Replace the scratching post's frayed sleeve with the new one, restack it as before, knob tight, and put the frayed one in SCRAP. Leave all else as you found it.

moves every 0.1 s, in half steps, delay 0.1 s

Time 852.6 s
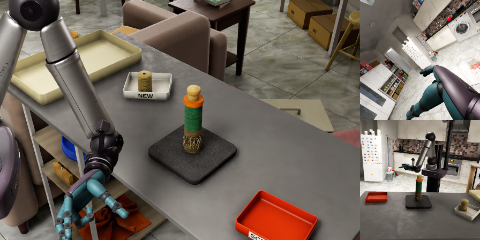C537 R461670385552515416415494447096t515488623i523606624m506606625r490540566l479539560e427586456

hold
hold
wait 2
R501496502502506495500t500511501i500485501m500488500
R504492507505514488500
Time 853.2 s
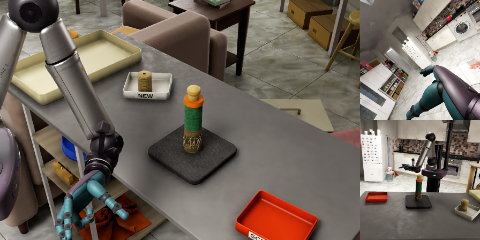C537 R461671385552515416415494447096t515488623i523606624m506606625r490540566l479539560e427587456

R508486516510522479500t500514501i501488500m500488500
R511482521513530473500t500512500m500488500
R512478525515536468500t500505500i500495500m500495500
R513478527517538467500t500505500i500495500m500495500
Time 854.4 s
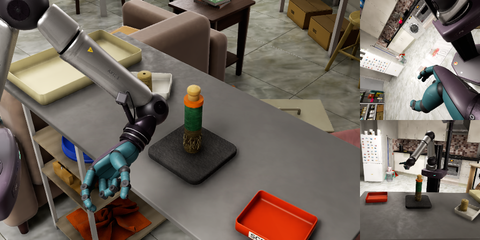C537 R466662397512521403409541497060t515509624i524585625m506585625r490540566l479539560e423584451

R534466573528536471500
R536468576530536470500
R536472576530536470500
R537474578530536470500
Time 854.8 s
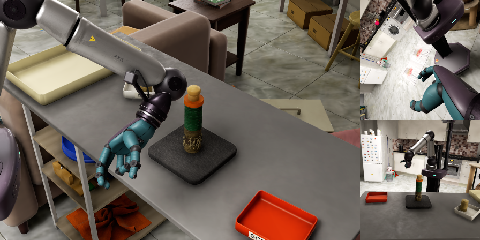C537 R471658408498534406418553521061t515509624i524585625m506585625r490540566l479539560e422583449

R538474581530534471500
R542474589533532472500
R545472600536530473500
R548472610539528474500
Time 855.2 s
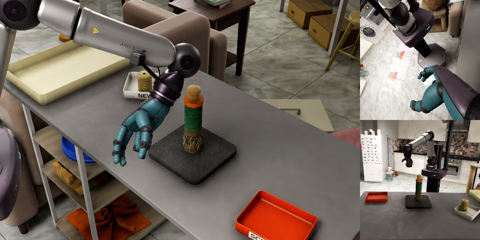C537 R477655421488550414433560544061t515509624i524585625m506585625r490540566l479539560e423583448

R551474615541526475500
R552474617544526476500
R552476617544526476500
R553478619544524476500
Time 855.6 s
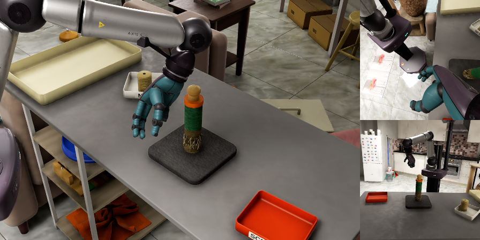C537 R486651441484570431451555567061t515509624i524585625m506585625r490540566l479539560e425584448

R552480622545522478500
R552482622547520479500
R552484622551516481500
R553486624552512483500
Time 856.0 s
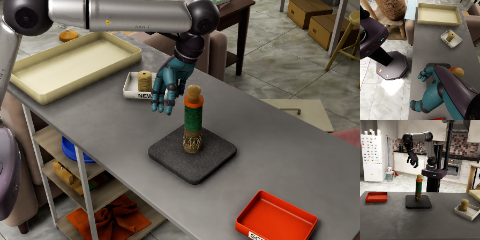C537 R493649458486584448464545582061t515509624i524585625m506585625r490540566l479539560e427586448

R553488624552508483500
R553490625552506483500
R553492624554506482500
R552494617553506485500e528526506
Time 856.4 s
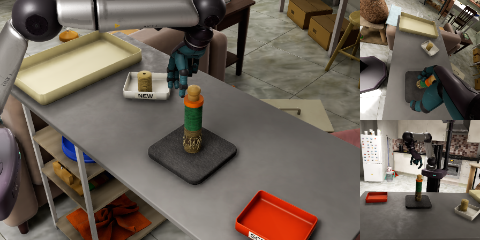C537 R501647478492596473472524593061t515509624i524585625m506585625r490540566l479539560e431589447

R540508594543506488500e523522506
R529522568531504491500
R515532539
R507530519
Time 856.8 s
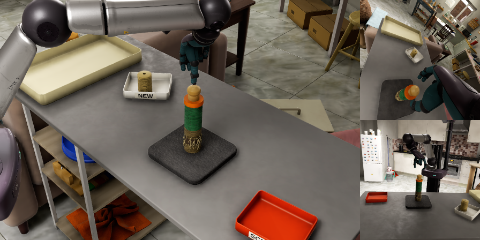C537 R509648495498600496476503597061t515509624i524585625m506585625r490540566l479539560e435592448

hold
R500512500
hold
hold
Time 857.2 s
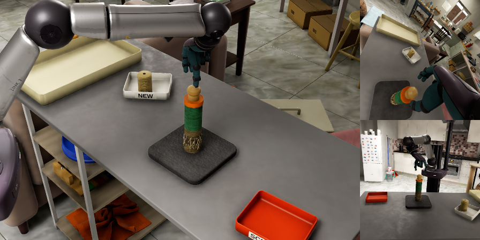C537 R510651498500600500476500597061t515509624i524585625m506585625r490540566l479539560e436593448

hold
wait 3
R496496496
hold
hold
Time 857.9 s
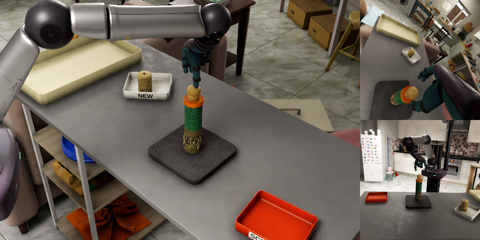C537 R510652497500600500476500597061t515509624i524585625m506585625r490540566l479539560e436593448

hold
hold
R504518500500516500500t500506500i500495500m500495500
R508538503500530500500
R508552503500544500500i500495500m500495500
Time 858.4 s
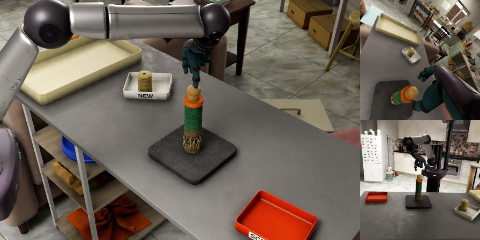C537 R510653497500600500479500598056t515511624i524582625m506583625r490540566l479539560e435593448

R504556500502550499500t500504500
R501546497501552497500t501516497i499492499m500492498r500500498l500500498
R498534496499558498500t500505500i500497500m500497500r500500499l501500500
R499520498499584498500t499497500i500501500m500500501r499500500l500500501
